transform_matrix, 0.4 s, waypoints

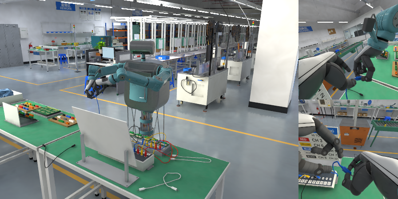R 628 6 359, -10 58 -81, 91 -26 -31, 0, tips 17 37 105, 19 57 107, 6 45 63. L 639 40 417, -5 -54 -84, -81 52 -29, 14, tips 15 -26 124, 15 -68 125, 6 -43 74. Base. Camera 1742 1244 832, -79 -55 -28, -57 82 1
right matrix: 0.393 0.914 -0.104 0.628 0.768 -0.264 0.584 0.006 0.506 -0.309 -0.805 0.359; gripper: 0.000; thumb: 0.017 0.037 0.105; index: 0.019 0.057 0.107; middle: 0.006 0.045 0.063
left matrix: -0.590 -0.806 -0.053 0.639 -0.660 0.519 -0.544 0.040 0.465 -0.286 -0.838 0.417; gripper: 0.014; thumb: 0.015 -0.026 0.124; index: 0.015 -0.068 0.125; middle: 0.006 -0.043 0.074
base: 0.000 0.000 0.000

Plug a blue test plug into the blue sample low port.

right thumb: 0.021 0.053 0.096; index: 0.022 0.041 0.097
left matrix: -0.745 -0.666 0.033 0.636 -0.547 0.582 -0.602 0.031 0.382 -0.466 -0.798 0.401; thumb: 0.014 -0.028 0.124; index: 0.015 -0.069 0.125; middle: 0.006 -0.043 0.073
